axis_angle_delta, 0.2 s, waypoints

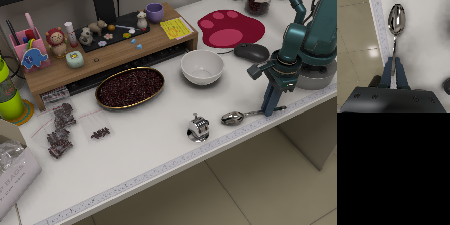R 203 64 14, 5 -1 -100, -23 -97 0, 10. Camera 695 451 670, -30 -58 -76, -88 47 -2

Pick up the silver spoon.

position: 0.0 0.0 0.6; gripper: 0.9
